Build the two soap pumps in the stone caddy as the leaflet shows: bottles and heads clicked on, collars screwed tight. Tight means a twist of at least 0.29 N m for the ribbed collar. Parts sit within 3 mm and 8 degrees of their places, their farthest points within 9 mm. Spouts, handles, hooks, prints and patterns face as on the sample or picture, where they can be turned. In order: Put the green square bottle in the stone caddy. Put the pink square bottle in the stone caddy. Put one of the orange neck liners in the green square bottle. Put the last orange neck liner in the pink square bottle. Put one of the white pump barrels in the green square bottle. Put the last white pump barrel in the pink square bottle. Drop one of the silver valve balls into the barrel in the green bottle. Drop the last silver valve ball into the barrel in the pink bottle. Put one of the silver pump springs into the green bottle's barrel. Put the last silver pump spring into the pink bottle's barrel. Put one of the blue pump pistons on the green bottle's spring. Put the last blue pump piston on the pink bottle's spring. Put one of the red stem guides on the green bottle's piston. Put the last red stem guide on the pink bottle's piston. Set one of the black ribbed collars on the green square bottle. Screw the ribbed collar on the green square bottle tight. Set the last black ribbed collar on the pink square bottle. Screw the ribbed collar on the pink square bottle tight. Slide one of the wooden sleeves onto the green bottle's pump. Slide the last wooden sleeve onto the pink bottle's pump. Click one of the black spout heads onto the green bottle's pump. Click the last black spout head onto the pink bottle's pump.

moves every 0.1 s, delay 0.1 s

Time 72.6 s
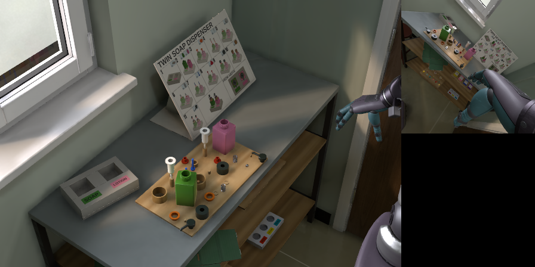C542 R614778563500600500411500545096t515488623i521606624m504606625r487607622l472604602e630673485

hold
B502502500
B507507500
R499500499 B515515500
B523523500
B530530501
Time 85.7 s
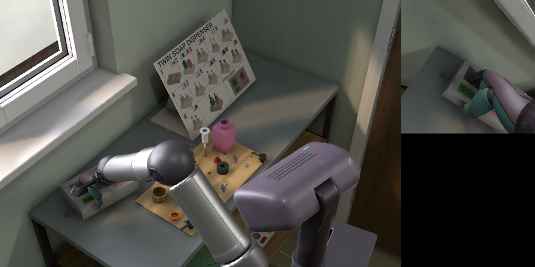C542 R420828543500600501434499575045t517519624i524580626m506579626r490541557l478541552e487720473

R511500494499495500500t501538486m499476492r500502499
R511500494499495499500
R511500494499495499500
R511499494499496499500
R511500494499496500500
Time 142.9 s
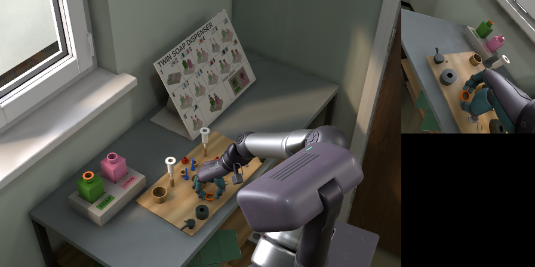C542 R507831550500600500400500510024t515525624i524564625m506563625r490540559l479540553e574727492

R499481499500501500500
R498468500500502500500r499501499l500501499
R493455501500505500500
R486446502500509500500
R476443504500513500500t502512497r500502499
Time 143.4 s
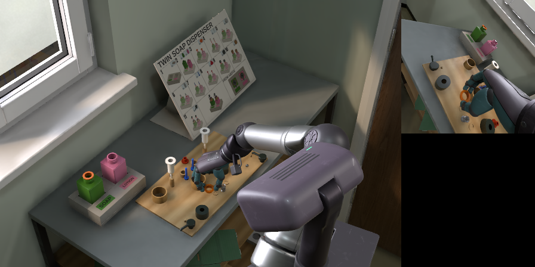C542 R506820551500600500401500513024t515525624i524564625m507563625r490541557l478541552e572722488

R466446506500516500500
R455454509500517500500
R447463511500517500500
R441472512500518500500
R438480513500518500500
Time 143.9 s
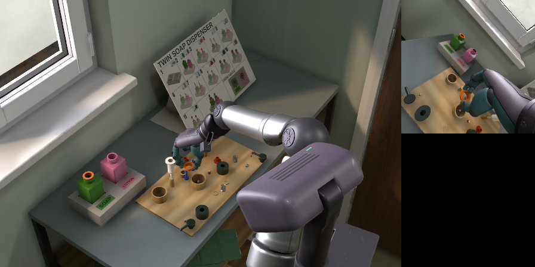C542 R489800554500600500407501536024t515525624i524564625m507563625r490543556l478541551e558710480

R436485513501518500500
R435488513501517500500
R435489513501518501500
R435489513501518501500
R435489513501518501500
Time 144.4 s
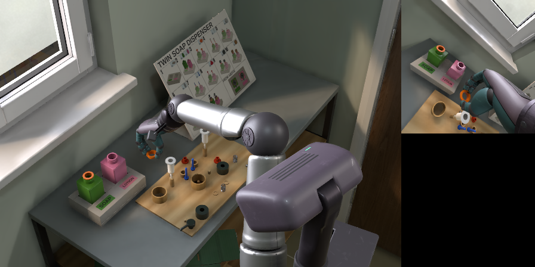C542 R462794560500600499419501559024t515525624i524564625m507563625r490543556l478541551e537708482

R435489513501517500500
R440496512500515500500
R450510510500511500500
R465520506501507500500
R481523503
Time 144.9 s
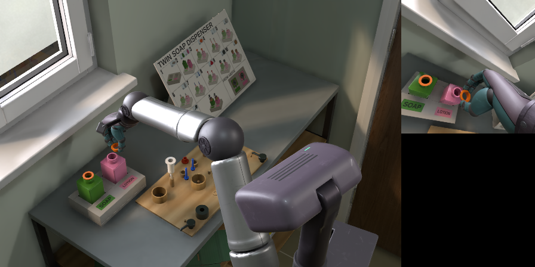C542 R436793566500600499434501575024t515525624i524564625m507563625r490543556l478541551e514713484

R493517501
hold
hold
hold
hold
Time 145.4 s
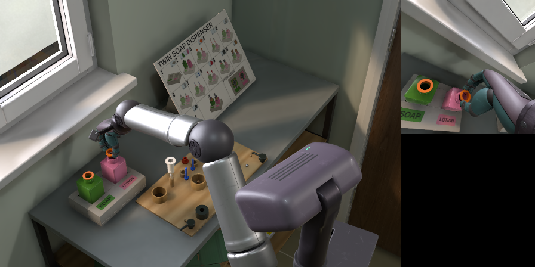C542 R433799567500600500435500576024t515525624i524564625m507563625r490543556l478541551e508716485

hold
hold
Rt500512497
hold
hold
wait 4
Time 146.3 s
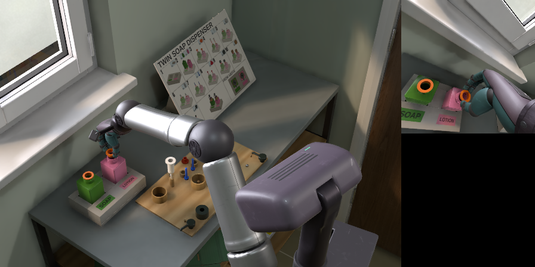C542 R433799567500600500435500576024t514525624i524564625m507564625r490543556l478541551e508716485

hold
R501502501494500496500
R500504502488500492500
R499506503486500490500
R499505502488500491500
R499503502493500494500
R499501502
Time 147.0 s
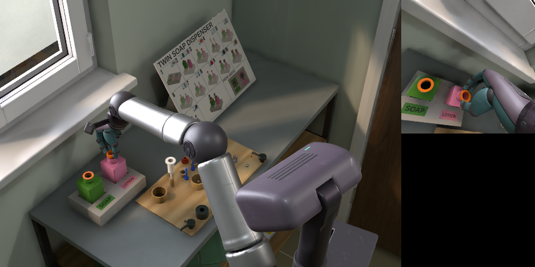C542 R433801567510599487436516575024t514525624i524564625m507564625r490543556l478541551e504722491

R499500502t502512498i499494499
R500500501501500501500
R501500500504500503500
R502500498506500505500
R503500497508500507500
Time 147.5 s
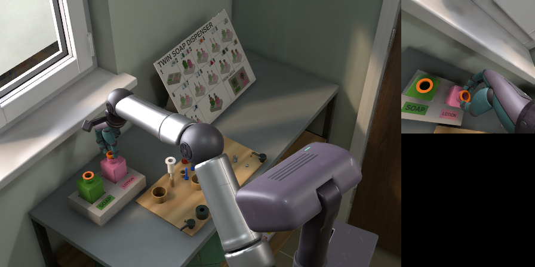C542 R433801568511598485436519575024t515524624i524563626m507563625r490543556l478541551e503724492

R503501496509500508500
R503501496509500508500
R503501496507500506500
hold
R501501498502500502500
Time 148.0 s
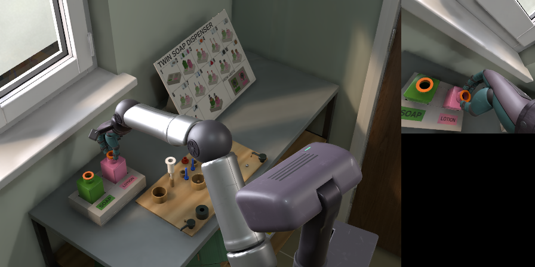C542 R433802567501600497435503576024t515524625i524564626m507563625r490543556l478541551e508718488

hold
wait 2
R501500499t501509498i500495499m499497499
R501499499t500503500i500498500m500499500
R501498499t500499500i500501500m500501500
R501497499t500497500i499503500m501503500
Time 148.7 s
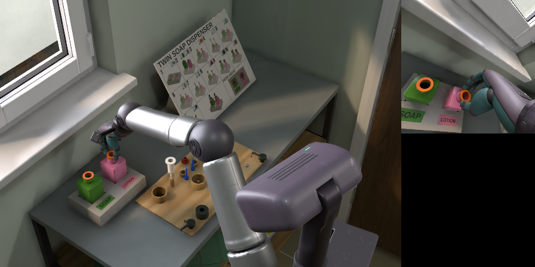C542 R433802567499600499435500576024t515525625i524564626m506564625r490543556l478541551e508717487

R501492498501500500500t500495500i499505500m500505500
R502487497t500495500i499509499m500508500r500498504l500499502
R502488497t500499500i500506499m500506500r500499504l501498506
R502492498t500501500i500503500m500503500r500498507
Rl500499502
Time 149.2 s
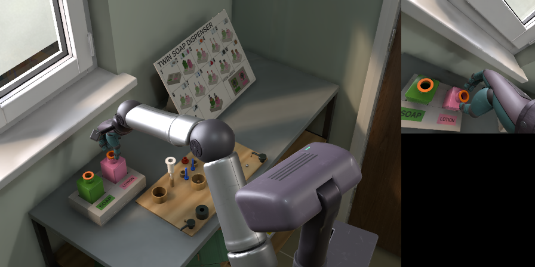C542 R434799567499600500435500576038t515519625i523572625m506572625r490541559l478540554e509716486

Ri500499500r500500503l500500502
Rt500501500r500500502l500500502
Rr500500502
Rt500512500i500489500m500488500r500499502l501500502
R501501499t501515497i500493499m500493498r500500501l501500500
Rt500504500i500496500m500496500r500500501l500500501
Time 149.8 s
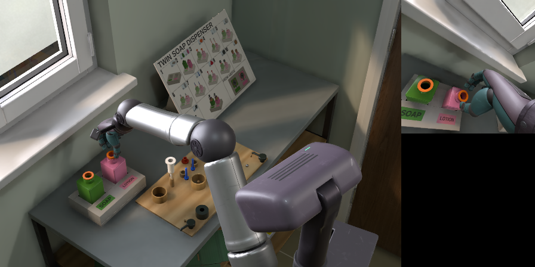C542 R434798566499600500435500576032t515523625i524570626m507570626r490540565l479539559e509715485

Rt500503500i500497500m500498500
R500501499t502520492i499487496m499488496r500500499l500500499
Rt500502500i500496500m500496500r500500501l501500500
Rt501514495i499493498m500493498r500500499l501500499
R501500500t503523488i498488495m499488495r500500497l500500498
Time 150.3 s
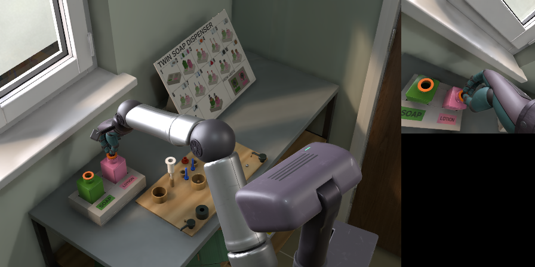C542 R434799566499600499435500576000t516543620i523556623m506557623r490540565l479539559e509715485

R501502500t500502500i500498500m500498500r500500499l500499500
R501504499t499486505i501506502m500506503r500500501l500500501
R501506499
R501507499
R501508499t500494501m500503501
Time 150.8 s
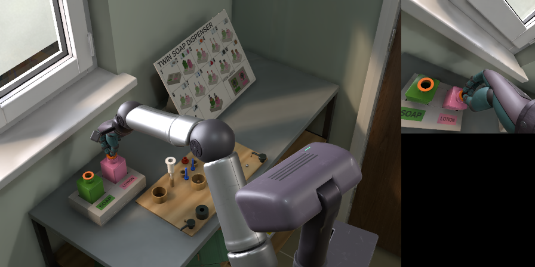C542 R434800566499600500435500576005t515538623i523558624m506558624r490540565l479539559e509716486

R501508498500500499500t500495501
R501506498
Rt500497501i500502501m501502501
hold
Rm501502501
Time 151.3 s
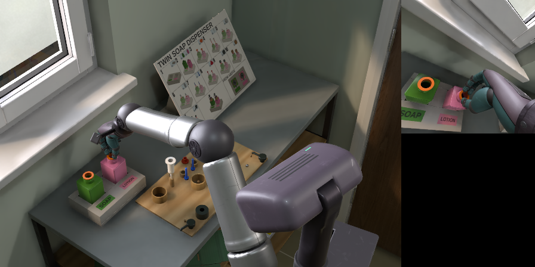C542 R434801566499600501435499576014t515531625i523560625m506560625r490540566l479539559e508716486

Rt500501500
Rt500502500
R502504499t500495499i501510501m500509501
R502500499t500484499i501521501m500521501
R503494499t500482499i501524500m499523500
R506482499t500490500i500514500m499520500
R513470498t500498501i500500499m500502500
R531472497500501500500t500502500i500495500m500494500
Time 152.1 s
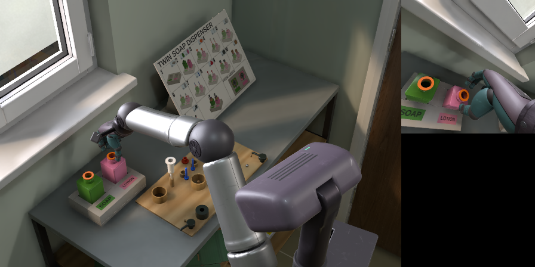C542 R434800566500600500435500576051t515516624i524582625m506582625r490540566l479539559e509715485

R549482496t500502500i500495500e535481488
R562491496500502500500m500496500
R567495496
R568497496500502500500
R566499496
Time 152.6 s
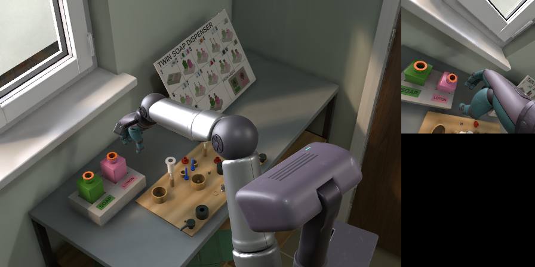C542 R454792565500600500437500577044t515518624i524576625m506576625r490540566l479539559e522708480

R559509496
R548518496500501500500
R530523497
R515520498
R506513499
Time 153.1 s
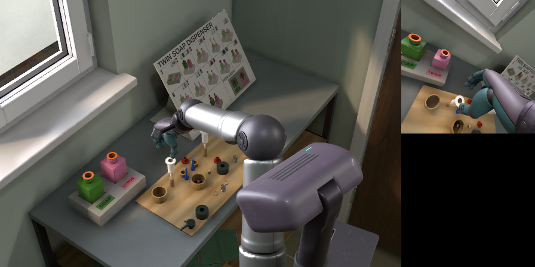C542 R477797564500600500438500578044t515518624i524576625m506576625r490540566l479539559e535704476

hold
R501502499
hold
hold
hold
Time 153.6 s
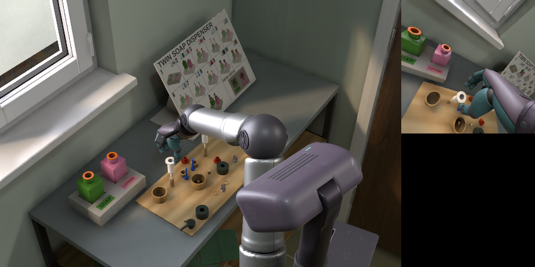C542 R478800564500600500438500578044t515518624i524576625m506576625r490540566l479539559e535705477

R500505499
R500510499
R501513499
R501512500
R501509500
R500507499
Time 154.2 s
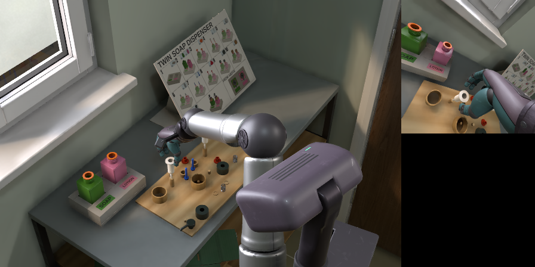C542 R478804564500600500438500578044t515518624i524576625m506576625r490540566l479539559e535706479

R500504499
hold
hold
R501499499
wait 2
Rt500504500i500495500m500495500
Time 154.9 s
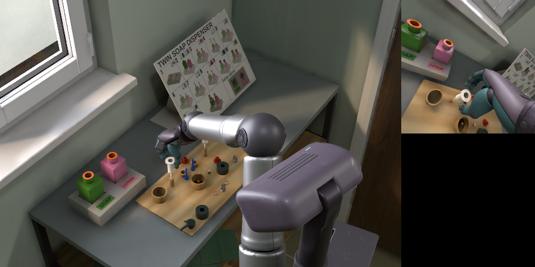C542 R478806564500600500438500578044t515518624i524576625m506576625r490540566l479539559e535707480

hold
Rt500504500i500495500m500495500
Rt500504500i500495500m500495500
Rt500504500i500495500m500495500
Rt500504500i500495500m500495500
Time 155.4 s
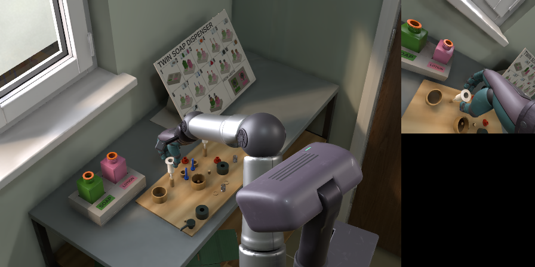C542 R478806564500600500438500578031t515523624i524569625m506569625r490540566l479539559e535707480

Rt500504500i500495500m500495500
Rt500501500i500495500m500495500
Ri500499500m500499500
Rt500506499i499499499m500499499
Rt501512497i499498498m500498498r500500497l500500498
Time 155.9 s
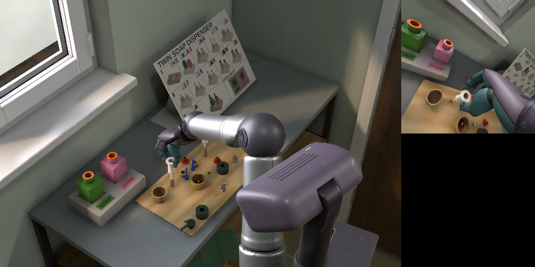C542 R478806564500600500438500578026t515523625i524564626m506565626r490540566l479539559e535707480

Rt501513497i499495499m500495498l501500497
Ri499495499r500500497
Ri499494499m500493498r500500497l501501497
Rr500500497
Rl500500498
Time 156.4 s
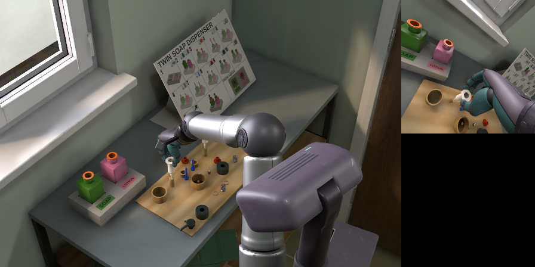C542 R478806564500600500438500578024t515526624i524565625m506566625r490540562l479540556e535707480

Rr500500497l500500498
hold
R501498499r500501497l500501498
R501494499
R500489499
R500478499r499501499l500501499
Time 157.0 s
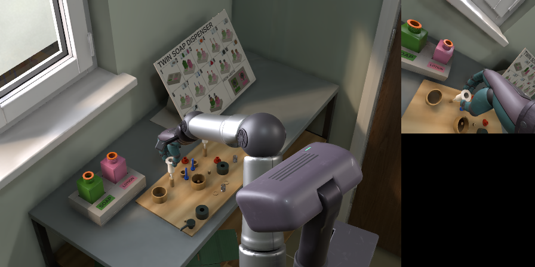C542 R478806564500600500438500578024t515526624i524565625m506565625r491541557l479541552e535706480

R499468499
R492457497
R483452494500499500500t500510498r500501499
R467456489500498500500
R455464485499496500500
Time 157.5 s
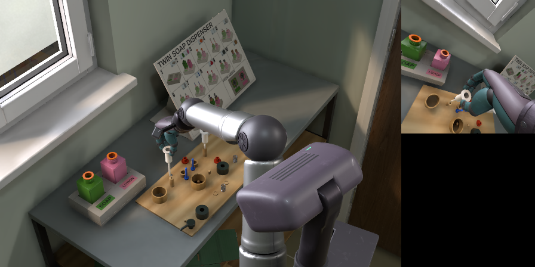C542 R475792563500600500438500578024t515526624i524565625m506565625r490542556l478542551e534703474

R447471483499495500500
R444474482500495500500
R443474482500495500500
R443474482500495500500
R443474482500494500500
